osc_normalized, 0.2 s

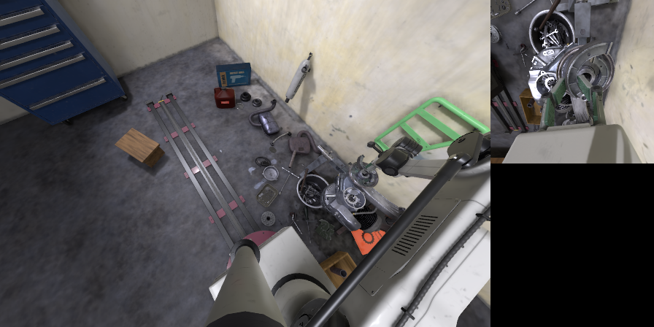R 765 160 510, -1 0 -100, 99 17 -1, 24. Base. Camera 12 249 1370, 22 33 -92, 84 -54 0

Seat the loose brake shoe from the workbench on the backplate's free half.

[-0.047, -0.096, -0.098, 0.000, 0.000, 0.000, 1.00, 0.000, 0.000, 0.000]
